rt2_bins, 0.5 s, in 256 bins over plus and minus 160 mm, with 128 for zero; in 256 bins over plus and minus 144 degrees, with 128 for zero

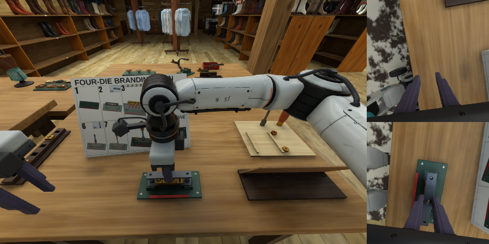R 372 -3 72, 0 0 -100, 99 -13 0, 21. L 340 310 98, 0 0 -100, 99 -13 0, 38. Base. Head -9 39. Camera 155 -13 442, 77 -12 -63, -15 -99 0

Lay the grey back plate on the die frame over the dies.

0 128 128 120 128 128 128 232 128 128 128 128 128 128 179 128 128 128 128 128
